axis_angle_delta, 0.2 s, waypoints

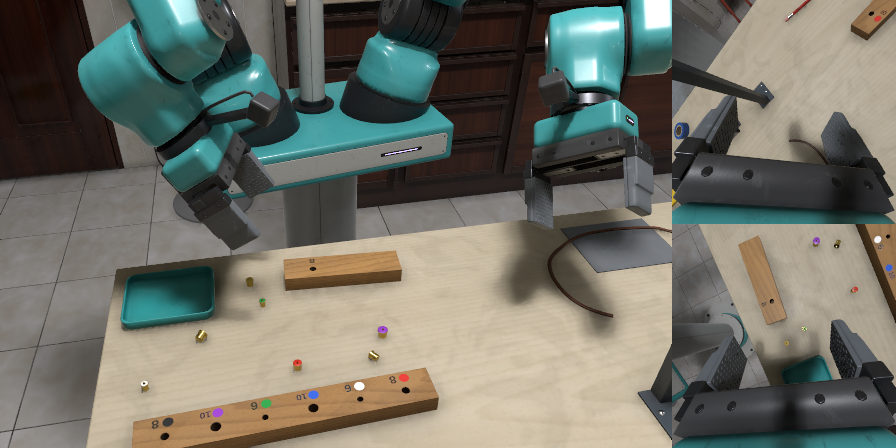R 516 -249 128, 22 50 -84, 92 -40 0, 94. L 688 76 159, 69 -34 -64, -71 -45 -54, 94. Camera 1087 -343 514, -77 27 -58, 34 94 -1

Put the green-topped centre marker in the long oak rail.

right position: 1.1 -0.1 -2.5; rotation: 0.25 -0.76 -0.60 0.1; gripper: 6.4
left position: 0.0 0.0 0.0
